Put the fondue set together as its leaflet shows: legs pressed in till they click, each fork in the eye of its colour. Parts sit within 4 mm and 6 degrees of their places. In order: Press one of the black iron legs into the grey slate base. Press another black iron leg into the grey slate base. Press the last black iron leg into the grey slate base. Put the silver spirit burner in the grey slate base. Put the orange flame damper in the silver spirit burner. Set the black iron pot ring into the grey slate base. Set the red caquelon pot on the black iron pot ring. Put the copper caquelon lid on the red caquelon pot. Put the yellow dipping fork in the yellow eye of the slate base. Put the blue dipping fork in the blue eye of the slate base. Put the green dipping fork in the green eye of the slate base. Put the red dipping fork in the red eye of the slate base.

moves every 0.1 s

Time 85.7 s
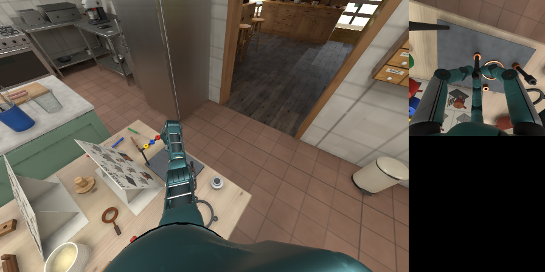C549 R452680383500600500560500420014t500484651i514508651m488507652e478621304 E474549

R500505500t501514493i484487489m517491490
R500506500t501514493i484487489m517491490
R500506500t501514493i484487489m517491490
Rt501514493i484487489m517491490
Rt501514493i484487489m517491490
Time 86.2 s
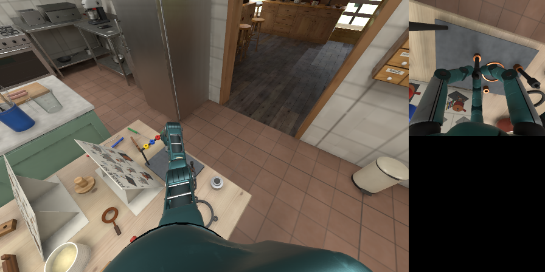C549 R453682383500600500560500420014t500484651i514508651m488507652e478621304 E474549

Rt501514493i484487489m517491490
Rt501514493i484487489m517491490
R500501499t501514493i484487489m517491490
R500506499t501514493i484487489m517491490
R500511500t501514493i484487489m517491490
R500511500t501514493i484487489m517491490
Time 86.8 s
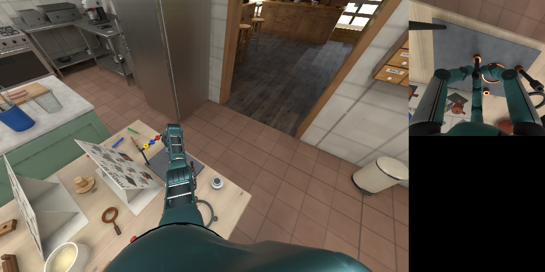C549 R453685383500600500560500420014t500484651i514508651m488507652e478621304 E474549

R500509500t501514493i484487489m517491490
R501510499t501514493i484487490
R501512499t501514493i484487490m516491491
R501512499499500500500t501514493i484487490
R500510499t501514493i484487490
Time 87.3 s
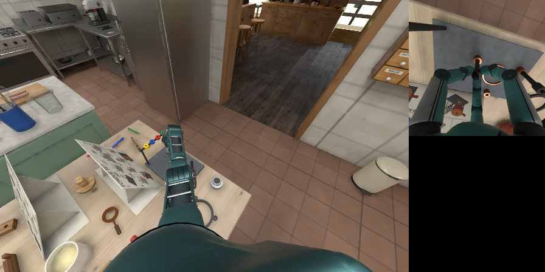C549 R452686384500600502560502420013t500484651i514508651m488507652e477620306 E474549

R500506499t501514493i484487490
R500501499t501514493i484487490
R500497499t501514493i484487490
R500493499t501514493i484487489m517491490
R500493500t501514493i484487489m517491490
